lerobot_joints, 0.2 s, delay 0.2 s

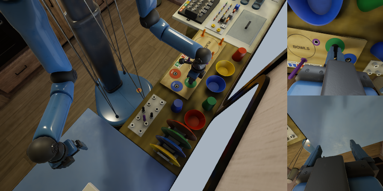R joints 34 7 107 0 -113 -34, 399 -431 944, 0 0 -100, 0 -100 0, 94. L joints 8 4 86 0 -90 3, 455 270 811, 0 0 -100, 19 -98 0, 12. Torso joints 766. Base. Camera 644 -232 1671, -32 24 -91, 66 75 -3
{"right_j1.pos": 34.1, "right_j2.pos": 6.7, "right_j3.pos": 106.8, "right_j4.pos": 0.0, "right_j5.pos": -113.5, "right_j6.pos": -34.1, "right_grip.pos": 100, "left_j1.pos": 8.1, "left_j2.pos": 3.8, "left_j3.pos": 86.3, "left_j4.pos": -0.2, "left_j5.pos": -90.1, "left_j6.pos": 2.8, "left_grip.pos": 12, "t1.pos": 766.2, "forward.pos": 0.0, "left.pos": 0.0, "turn_left.pos": 0.0}

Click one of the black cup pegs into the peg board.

{"right_j1.pos": 34.1, "right_j2.pos": 6.7, "right_j3.pos": 106.7, "right_j4.pos": 0.0, "right_j5.pos": -113.4, "right_j6.pos": -34.1, "right_grip.pos": 100, "left_j1.pos": 8.1, "left_j2.pos": 3.8, "left_j3.pos": 86.0, "left_j4.pos": 0.0, "left_j5.pos": -89.8, "left_j6.pos": 2.8, "left_grip.pos": 36, "t1.pos": 766.2, "forward.pos": 0.1, "left.pos": -0.1, "turn_left.pos": 0.0}
